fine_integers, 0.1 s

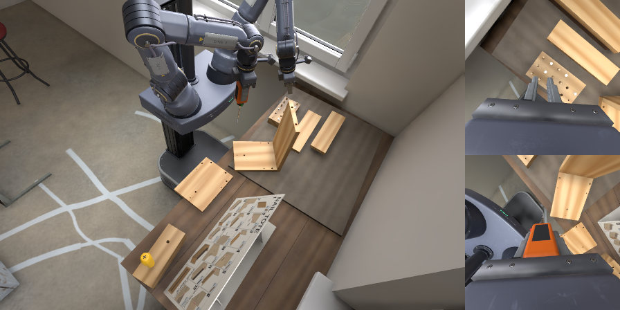R 298 -56 287, 0 1 -100, 81 -59 0, 42. L 380 252 145, 27 20 -94, 59 -81 0, 18. Base. Camera 653 -681 970, -26 47 -84, 79 60 9
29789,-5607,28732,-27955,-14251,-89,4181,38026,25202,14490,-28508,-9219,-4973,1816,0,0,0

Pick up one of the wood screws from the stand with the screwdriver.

27220,-11242,29784,-29184,-11651,38,3211,39978,21375,12430,-27959,-10407,-4864,1816,-11,5,4
